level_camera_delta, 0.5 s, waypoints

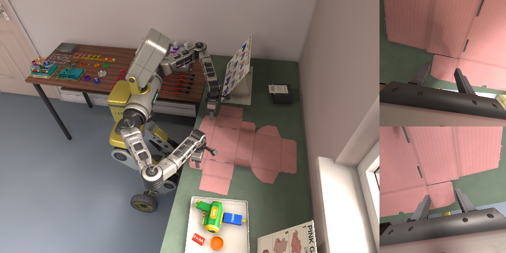R -3 1136 769, 2 100 5, -26 6 -96, 60. L 84 1135 1099, -1 100 -6, -25 -6 -97, 59. Base. Camera 1942, -4 75 66, 100 5 0

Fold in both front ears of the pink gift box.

R486518497499500501500 L490519510501501501500
